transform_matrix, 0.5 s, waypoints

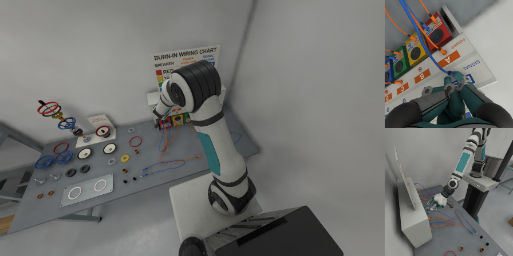R 696 152 253, 69 -2 -72, 72 0 69, 35, tips 0 39 60, -15 10 71, 12 15 146, -13 14 147, 11 0 75. Base. Camera 13 163 918, 57 -20 -80, -33 -94 0
matrix: 0.018 0.720 0.694 0.696 1.000 -0.002 -0.025 0.152 -0.017 0.694 -0.719 0.253; gripper: 0.035; thumb: 0.000 0.039 0.060; index: -0.015 0.010 0.071; middle: 0.012 0.015 0.146; ring: -0.013 0.014 0.147; little: 0.011 0.000 0.075
base: 0.000 0.000 0.000

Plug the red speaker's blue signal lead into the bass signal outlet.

matrix: 0.020 0.718 0.696 0.685 1.000 -0.003 -0.025 0.152 -0.016 0.696 -0.718 0.245; gripper: 0.033; thumb: 0.000 0.036 0.084; index: 0.006 -0.002 0.024; middle: 0.011 0.015 0.147; ring: -0.011 0.015 0.147; little: -0.005 0.005 0.020
